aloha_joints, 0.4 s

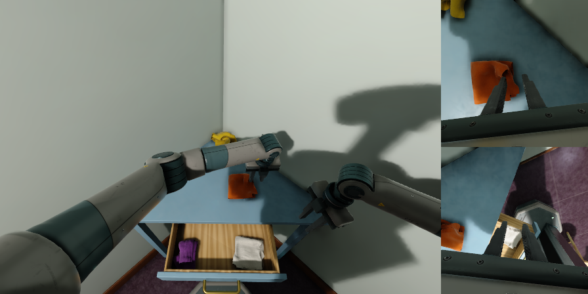R joints 23 62 -48 133 -118 87 -45, 368 -300 933, -4 14 -99, -97 -24 0, 35. L joints 56 -8 -82 66 -133 85 -105, 586 -163 864, 13 1 -99, 4 -100 0, 36. Torso joints 874. Base. Head 0 49. Camera 134 -4 1596, 66 0 -75, 0 -100 0
[0.982, -0.137, -1.433, 1.150, -2.319, 1.485, -1.831, 0.28, 0.407, 1.089, -0.842, 2.323, -2.052, 1.513, -0.785, 0.27, 0.874, 0.000, 0.000, 0.000, 0.000, 0.848]

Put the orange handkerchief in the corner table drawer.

[0.999, -0.015, -1.402, 1.296, -2.239, 1.551, -1.852, 0.35, 0.407, 1.088, -0.842, 2.323, -2.052, 1.514, -0.785, 0.27, 0.874, 0.000, 0.000, 0.000, -0.001, 0.848]
